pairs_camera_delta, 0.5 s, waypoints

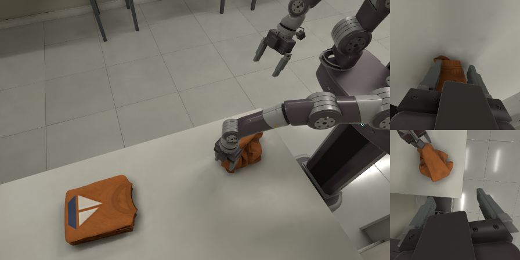R 274 -247 945, -30 70 65, -56 -68 48, 94. L 123 132 1010, 0 58 81, -76 -53 37, 60. Base. Camera 1732, 0 -58 -82

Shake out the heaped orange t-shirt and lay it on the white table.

R: position x=+0 y=+0 z=+0 rotation rx=-0.2 ry=+0.2 rz=-0.1 | L: position x=+0 y=+8 z=+11 rotation rx=-0.4 ry=+0.3 rz=+0.8 | base forward=+0 left=-1 turn_left=+0.0
